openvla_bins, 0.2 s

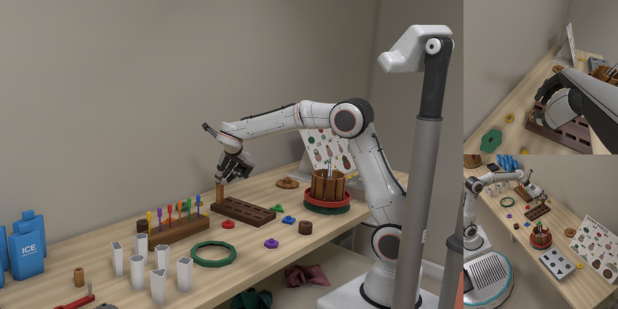R -31 87 1781, -38 76 53, 62 -22 76, 29, tips 22 41 176, 34 92 178, 9 91 177, -14 57 93, -31 56 84. Base. Camera 734, 2 -96 -29

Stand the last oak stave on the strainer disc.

118 131 125 128 135 132 54 128 128 128 128 128 128 128 128 128 128 128 128 128 128 128 128 128 128
